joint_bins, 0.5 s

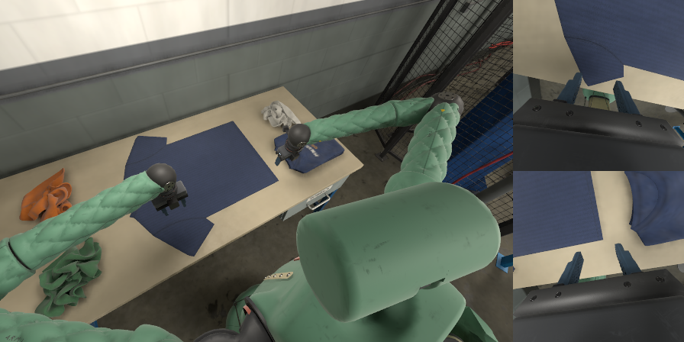R joints 105 72 -123 136 -111 69 -112, 558 -334 981, 20 0 -98, 0 -100 0, 59. L joints 87 53 -98 131 82 -83 78, 571 176 1006, 0 0 -100, 0 -100 0, 58. Torso joints 750. Base. Camera 125 194 1828, 43 -37 -82, -55 -83 9

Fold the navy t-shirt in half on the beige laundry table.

101 114 121 120 89 109 152 111 104 131 109 147 74 142 154 109 127 128 128 128
